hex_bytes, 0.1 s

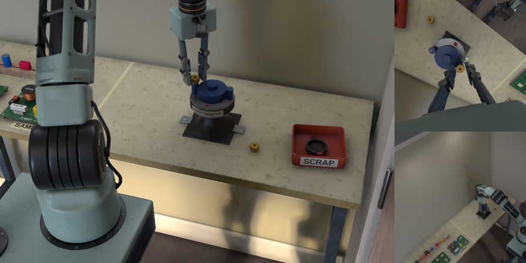R -25 785 1153, 0 100 0, -87 0 -49, 30. Base. Camera 944, -2 64 76, 100 2 0

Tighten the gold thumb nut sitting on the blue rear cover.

8008008007FF801532C84800800800
